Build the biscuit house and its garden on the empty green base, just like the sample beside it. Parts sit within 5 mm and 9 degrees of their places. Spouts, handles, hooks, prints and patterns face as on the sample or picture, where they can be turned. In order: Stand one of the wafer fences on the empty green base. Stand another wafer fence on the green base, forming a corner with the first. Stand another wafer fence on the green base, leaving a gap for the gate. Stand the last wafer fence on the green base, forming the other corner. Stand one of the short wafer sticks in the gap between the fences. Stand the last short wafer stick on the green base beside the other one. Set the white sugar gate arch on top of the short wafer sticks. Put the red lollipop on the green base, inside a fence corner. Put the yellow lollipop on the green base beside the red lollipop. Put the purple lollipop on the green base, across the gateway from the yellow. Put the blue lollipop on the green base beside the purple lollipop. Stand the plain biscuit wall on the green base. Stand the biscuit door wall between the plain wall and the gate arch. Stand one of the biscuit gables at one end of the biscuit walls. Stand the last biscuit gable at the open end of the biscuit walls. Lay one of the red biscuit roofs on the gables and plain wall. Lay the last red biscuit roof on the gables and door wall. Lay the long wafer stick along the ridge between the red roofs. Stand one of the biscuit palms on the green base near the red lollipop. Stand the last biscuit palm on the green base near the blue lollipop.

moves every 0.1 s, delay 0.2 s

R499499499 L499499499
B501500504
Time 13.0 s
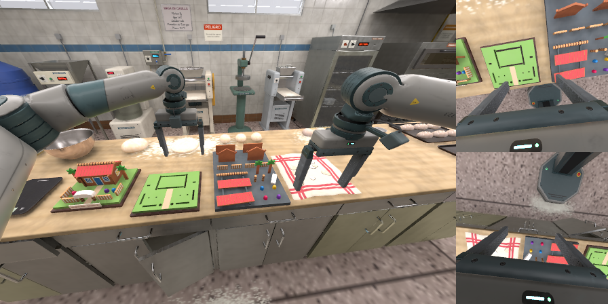C535 R570585326500600500400500492128e647531294 L460588371500600500600500508128e394533319

B504501515
B509502531
R497499500 B513502545
B516503557
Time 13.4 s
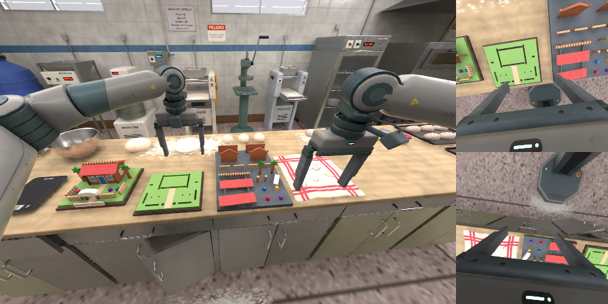C535 R569585326499600500400499492128e647531293 L460588372500600500600500508128e395533320

B518504566
B520505571
B520505572
B520504571
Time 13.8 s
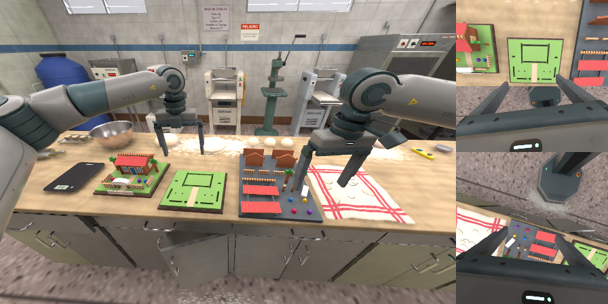C535 R569585326500600500400500492128e649531289 L460589372500600499600500508128e397533320

B518504566
B515503557
B512503545
B509502531
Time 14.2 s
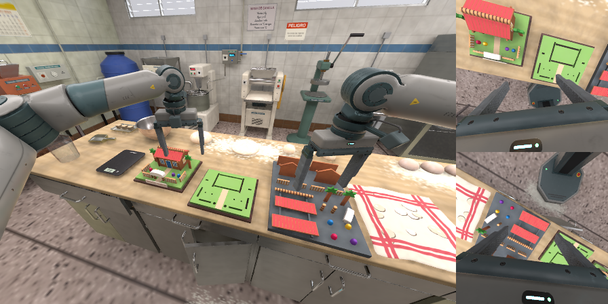C535 R570585325500600500400500492128e649531290 L460588371500600500600500508128e397533320

B504501515
hold
hold
hold
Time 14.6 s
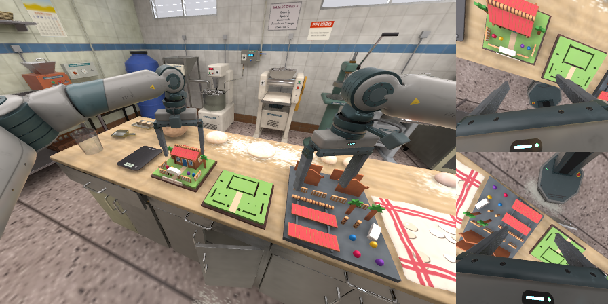C535 R570585325500600499400500492128e648531294 L460588371500600500600500508128e395533318

hold
hold
L498500499
hold
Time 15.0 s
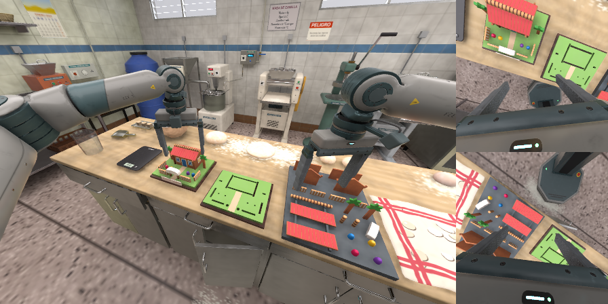C535 R569585326500600500400500492128e647531295 L460588371500600500600500508128e394533319

hold
hold
hold
hold
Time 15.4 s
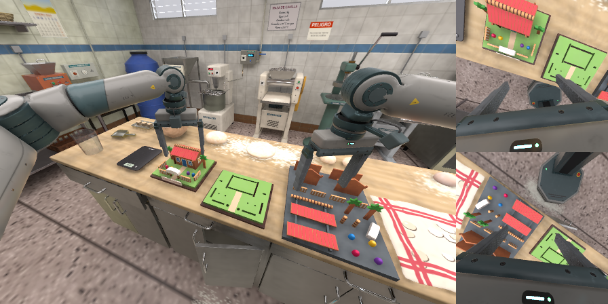C535 R570585326500600500400500492128e647531294 L460588371500600500600500508128e394533319

R500499501500502500500 L496499498
R501499503500505500500 L493499496
R503502507500511500500 L489499494
R504506511500516500500 L485499493
R505511515500521500500 L481499492
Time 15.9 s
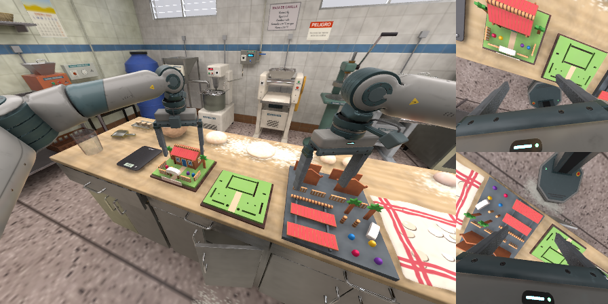C535 R570585326500600500400500494128e647531294 L459588371500600500600500508128e393533318

R506514517500523500500 L477499491
R507516517500524499500 L475500490
R507516518501525499500 L474500489
R507517518501525499500e500506503 L474499489
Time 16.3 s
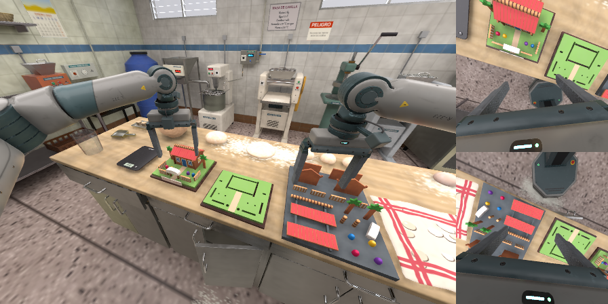C535 R572588331499600499401500516128e647533295 L454588369500600500600500508128e388533316

R507518518501525500460e499505503 L474499489
R508518518500524500460e499505503 L474499489
R508518518500524500460 L474499489
R507518519501525500460 L474499489
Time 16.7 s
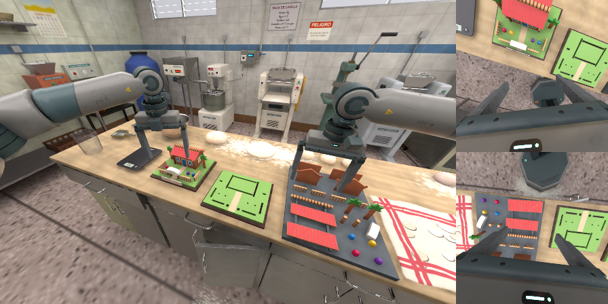C535 R574594337500600500410500544124e648536295 L445588366500600500600500508128e381534311

R507519518501525500460 L474499489
R507519518501525500468 L474499489
R508519518500524500500 L474499489
R508520519500524499500 L475499490
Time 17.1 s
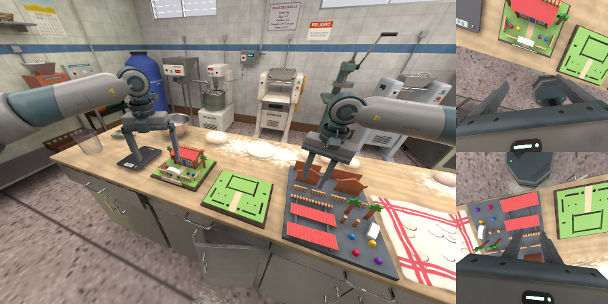C535 R577601344500600499427500568044e648538296 L437588363500600500600500508128e374535306

R508520519500525500500 L475499490e484501485
R507520519501525500500 L475499490e485500485
R508520518501525500500 L474499489
R508520518501524499500e495506508 L474499489
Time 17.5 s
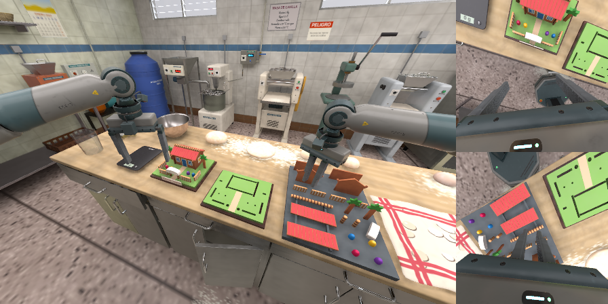C535 R580608351500600499449501586024e647541298 L428588360500600500600500508128e368536301

R508521518501524499500e494505509 L475500489
R507520519501525500500e494506509 L474500489
R507521519501525500500e494507509 L475500489
R508522518500525500500e493509510 L474499489
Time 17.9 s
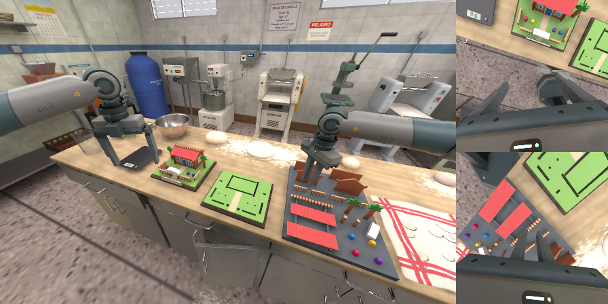C535 R583616357500600499476501597024e646543300 L419588356500600500600500508128e362537295

R508522518500525500500e493509510 L475499489
R508522518501524500500e493509510 L475499489
R507522518501523500500e493507509 L475499490
R507521515501521500500e493508509 L478499491
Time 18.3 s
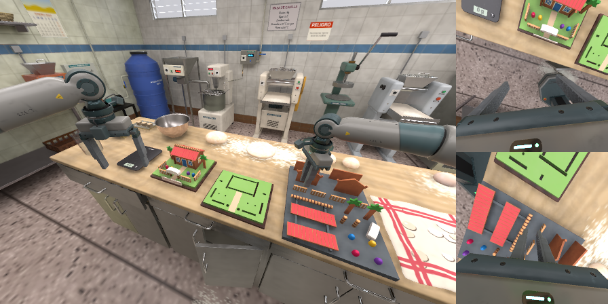C535 R586623364500600499506501600024e644546303 L411588353500600500600500508128e357538289

R506519513501518500500 L481499492
R504514509501513500500 L485499493
R503511506501508500500 L489499494
R501506502500504500500
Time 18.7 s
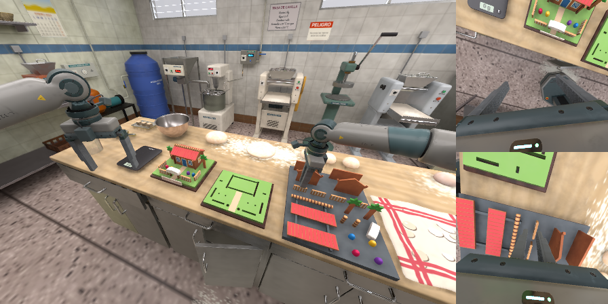C535 R588630370500600499531501595024e642548305 L403588350500600500600500508128e353539284

L497499498
R500500500
hold
hold
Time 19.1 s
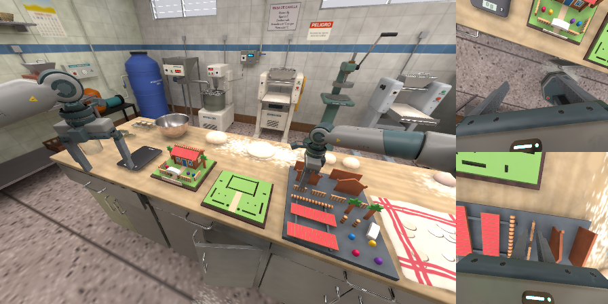C535 R589634372500600500538500593024e642549306 L400588349500600500600500508128e352539282

hold
hold
L500499498
R500498498 L500498497
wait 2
R500498498
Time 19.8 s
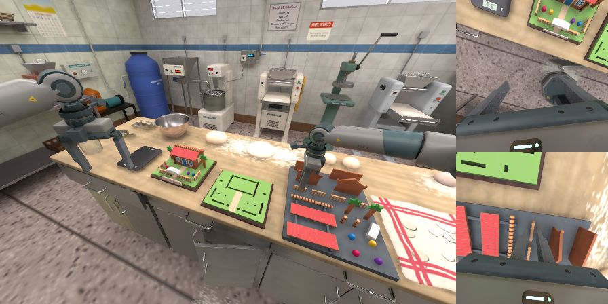C535 R589634372500600500538500593024e642549306 L400588349500600500600500508128e352539281

hold
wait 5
R500504500
R499508500
R499514500
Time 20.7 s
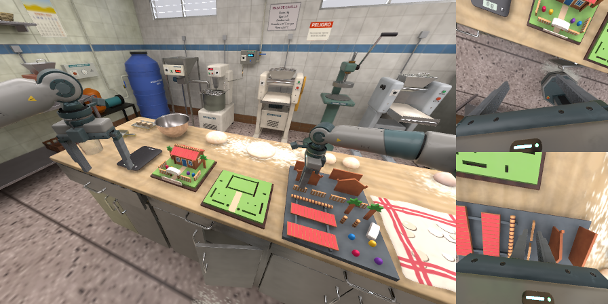C535 R589633371500600500538500593024e642549306 L400588349500600500600500508128e352539281

R500516500
R500515499
R500511499
R500506499
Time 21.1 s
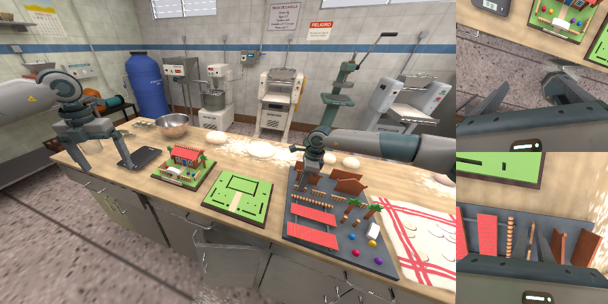C535 R589637372500600500538500593024e641551307 L400588349500600500600500508128e352539281

hold
hold
R500499498500500500477
hold
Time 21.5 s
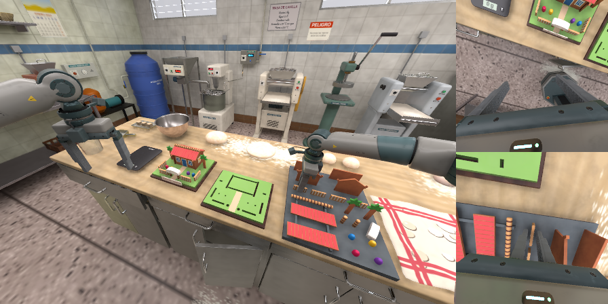C535 R589641372500600500538500593024e641553307 L400588349500600500600500508128e352539281

hold
hold
R500499499
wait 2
R500494499
R500488499
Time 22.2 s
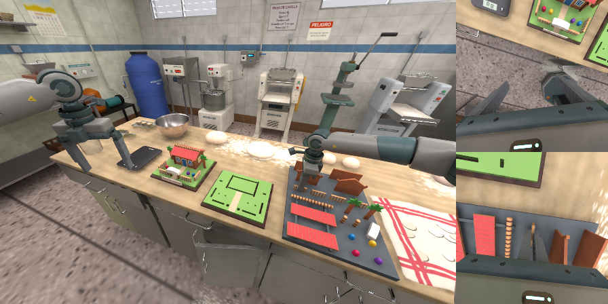C535 R589641372500600500538500593006e641553307 L400588349500600500600500508128e352539281

R499479499
R497472499500498500500
R488465498500495500500
R478461498500490500500e489482510
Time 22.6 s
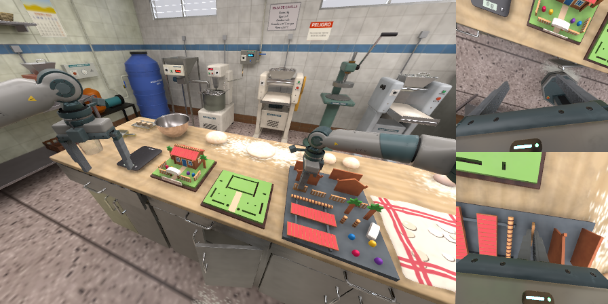C535 R589636372500600500538500593006e641551307 L400588349500600500600500508128e352539281

R465464497500485499500e483482516
R455469497500481499500e477483521
R449478497500478500500e472488525
R447485497500477500500e471491525
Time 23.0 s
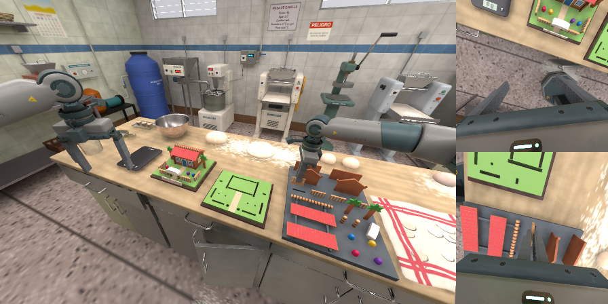C535 R581625371500600500526500597006e639547309 L400588349500600500600500508128e352540281

R447490496500476501500e467494527
R447494496500476500500e467496526
R447497496500476501500e465498526
R446500497500477500500e463500526
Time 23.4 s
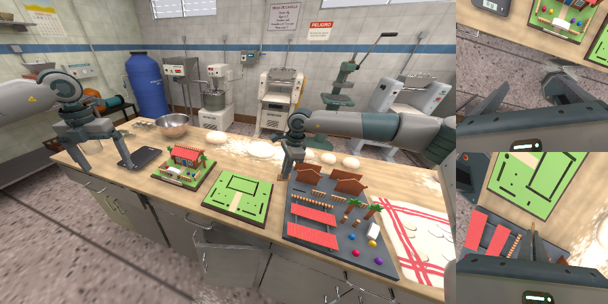C535 R563620371500600500499500600006e630542317 L400588349500600500600500508128e352539281

R446501497500477501500e460501526
R446503497500477500500e459503525
R447504496500477501500e459503523
R447506496500476501500
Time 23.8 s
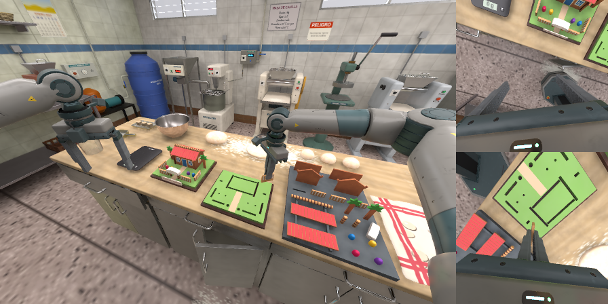C535 R544620370500600500472500596006e618541325 L400588349500600500600500508128e352539281

R447507496500476501500
R447508497500476500500
R447509497500477500500
R447510497500477501500
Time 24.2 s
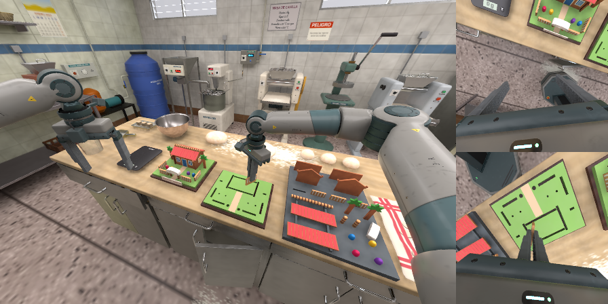C535 R529622369500600499449501586006e605542333 L400588349500600500600500508128e352539281

R447510497501477501500
R448511497501477501500e452508512
R449513496501477501500
R451514496500478501500
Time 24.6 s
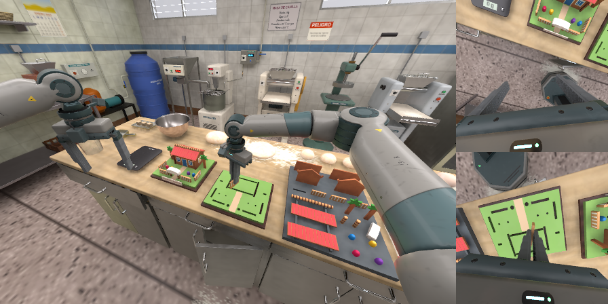C535 R508626369500600499425501566006e589545339 L400588349500600500600500508128e352539281

R457514497500481500500
R465513498500484500500 L502499499
R476512498501489500500
R486510498501493501500
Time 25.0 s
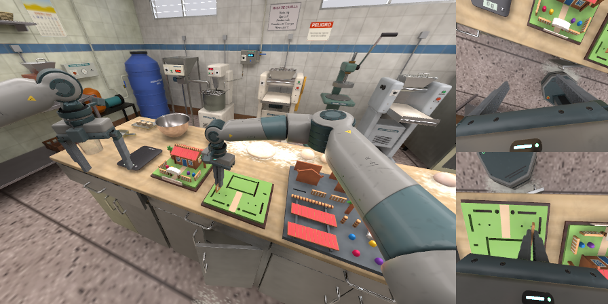C535 R492630368501600499411501546006e573548342 L400588349500600500600500508128e352539281

hold
hold
R501500499
hold
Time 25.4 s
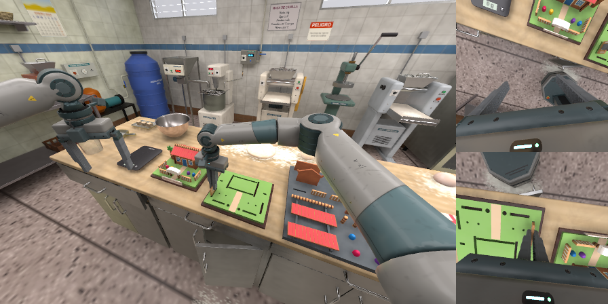C535 R487634368500600500408500538006e567551342 L401588349500600500600500508128e352539281

hold
hold
hold
R502499499
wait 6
R501500499
R501502500
R501504500
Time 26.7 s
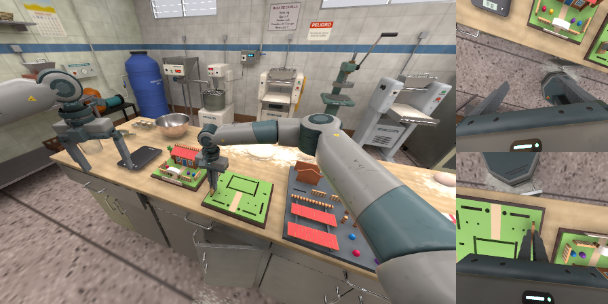C535 R487634368500600500408500538006e567551343 L401588349500600500600500508128e352539281

R501506499
R501506499
R501505499
R501505499
